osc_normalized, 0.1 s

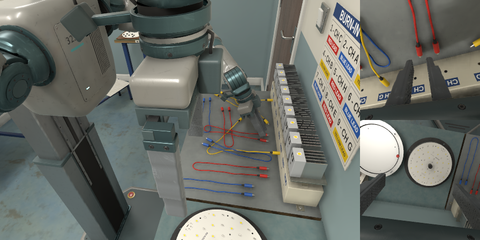R 463 -330 474, 0 0 -100, 0 100 0, 128. L 642 225 59, 48 -9 -87, 18 98 -1, 25. Base. Camera 522 -537 720, -23 75 -62, 97 21 -9

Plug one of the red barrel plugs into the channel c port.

[0.000, 0.000, 0.000, 0.000, 0.000, 0.000, -1.00, 0.000, 0.000, 0.000, 0.000, 0.000, 0.000, 0.61, 0.000, 0.000, 0.000]
